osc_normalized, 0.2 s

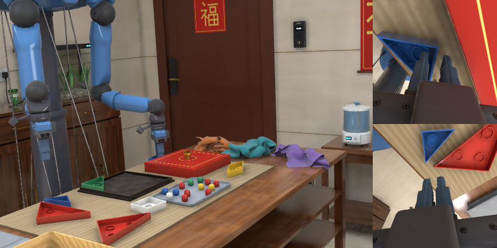R 352 -409 1010, 0 0 -100, 88 -47 0, 9. L 340 232 858, 0 1 -100, 79 -61 -1, 22. Base. Camera 1698 -1468 1386, -57 80 -18, 82 57 -6

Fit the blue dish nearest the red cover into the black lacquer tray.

[0.000, 0.000, 0.000, 0.000, 0.000, 0.000, 0.80, 0.000, 0.002, -0.016, 0.000, 0.000, 0.000, 0.54, 0.000, 0.000, 0.000]
